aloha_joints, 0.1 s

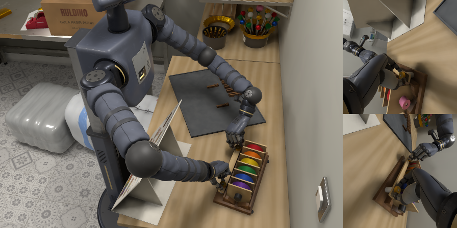R joints 95 46 -145 107 132 7 -90, 477 -177 75, 44 -1 -90, 3 100 0, 11, tips 16 27 125, 16 62 125, 6 45 63, -10 43 56, -22 42 51. L joints 43 24 -57 78 89 -71 -110, 501 24 75, 30 -32 -90, 71 70 -1, 10, tips 16 -30 124, 15 -64 125, 7 -45 62, -10 -43 56, -22 -42 51. Torso joints 845. Base. Camera 569 -931 1170, -25 67 -69, 95 31 -4
[0.743, 0.421, -0.993, 1.369, 1.545, -1.242, -1.922, 0.10, 0.016, -0.030, 0.124, 0.015, -0.064, 0.125, 0.007, -0.045, 0.062, -0.010, -0.043, 0.056, -0.022, -0.042, 0.051, 1.650, 0.796, -2.530, 1.869, 2.306, 0.129, -1.578, 0.11, 0.016, 0.027, 0.125, 0.016, 0.062, 0.125, 0.006, 0.045, 0.063, -0.010, 0.043, 0.056, -0.022, 0.042, 0.051, 0.845, 0.000, 0.000, 0.000]

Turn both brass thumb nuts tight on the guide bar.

[0.739, 0.422, -0.992, 1.377, 1.537, -1.229, -1.902, 0.08, 0.016, -0.029, 0.124, 0.015, -0.065, 0.125, 0.007, -0.045, 0.062, -0.010, -0.044, 0.056, -0.022, -0.042, 0.051, 1.640, 0.802, -2.513, 1.861, 2.294, 0.111, -1.579, 0.00, 0.016, 0.026, 0.125, 0.016, 0.063, 0.125, 0.006, 0.045, 0.063, -0.010, 0.044, 0.056, -0.022, 0.042, 0.051, 0.845, 0.000, 0.000, 0.000]
